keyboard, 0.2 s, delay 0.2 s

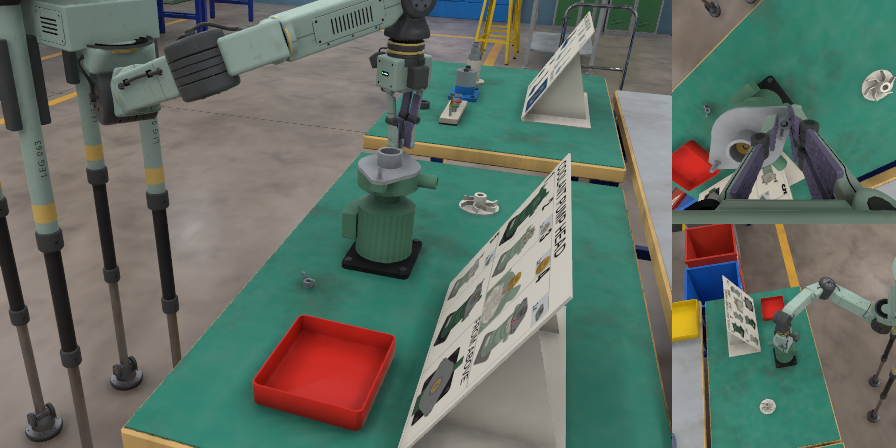R 126 373 1120, 0 100 0, 82 0 58, 15. Base. Camera 585, 1 44 90, 100 -3 0

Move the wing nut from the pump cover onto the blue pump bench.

> d5 r20 w7 e4 x6
